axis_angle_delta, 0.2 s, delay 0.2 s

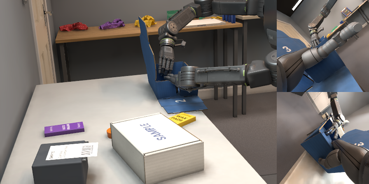R 554 -120 837, 26 6 -96, 2 100 7, 5, tips 13 36 102, 18 53 104, 3 54 104, -10 56 102, -23 73 92. L 534 73 809, 2 -49 -87, -8 87 -49, 42, tips 101 0 20, 18 -52 105, 3 -56 106, -15 -122 82, -34 -103 72. Base. Camera 829 1513 1270, -9 -95 -29, -99 11 -7

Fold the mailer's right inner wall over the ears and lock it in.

right position: 0.3 0.3 -0.4; rotation: 0.28 -0.95 -0.11 8.7; gripper: 0.1; thumb: 0.0 0.7 -0.3; index: 0.0 0.1 0.0; middle: 0.0 -0.1 -0.1; ring: 0.0 -0.2 0.0; little: 0.0 0.1 0.0
left position: -0.2 -0.2 -1.4; rotation: 0.44 0.86 0.25 0.4; gripper: 3.7; thumb: 0.1 0.0 1.0; index: 0.0 0.0 0.1; middle: 0.0 0.3 0.1; ring: 0.0 0.0 0.0; little: 0.0 0.0 0.0
base: 0.0 0.0 0.0
